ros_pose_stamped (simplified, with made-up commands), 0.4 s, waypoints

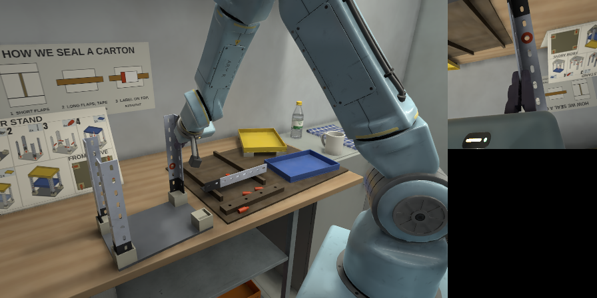R 603 -54 197, 67 -24 -71, 35 94 1, 2. Base. Camera 90 480 480, 52 -77 -38, -83 -56 -1
pose: {position: {x: 0.6031, y: -0.0536, z: 0.1966}, orientation: {x: 0.166, y: 0.909, z: -0.061, w: 0.378}}
gripper: {position: 0.0019}
base: {forward: 0.0000, left: 0.0000, turn_left: 0.000}

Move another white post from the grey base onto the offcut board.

pose: {position: {x: 0.6050, y: -0.0486, z: 0.1987}, orientation: {x: 0.154, y: 0.911, z: -0.068, w: 0.376}}
gripper: {position: 0.0000}
base: {forward: -0.0001, left: -0.0001, turn_left: 0.000}
